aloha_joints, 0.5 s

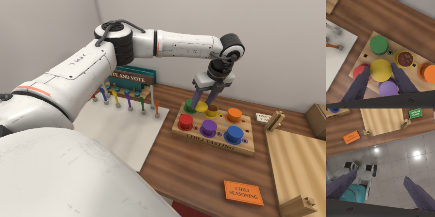R joints 156 55 -113 114 -44 106 -122, 299 -250 386, 0 0 -100, 0 -100 0, 128. L joints 97 32 -100 78 -96 90 -74, 575 247 134, 11 22 -97, 87 -50 -1, 59. Torso joints 371. Base. Head 43 42. Camera 131 56 526, 54 50 -67, 68 -74 0
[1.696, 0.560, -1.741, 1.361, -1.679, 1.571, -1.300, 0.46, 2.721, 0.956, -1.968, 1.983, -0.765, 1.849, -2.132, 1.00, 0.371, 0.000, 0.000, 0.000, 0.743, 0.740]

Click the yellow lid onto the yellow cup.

[1.611, 0.292, -1.729, 0.856, -1.692, 1.474, -1.616, 0.38, 2.721, 0.956, -1.968, 1.984, -0.764, 1.848, -2.131, 1.00, 0.371, 0.000, 0.000, 0.000, 0.743, 0.740]
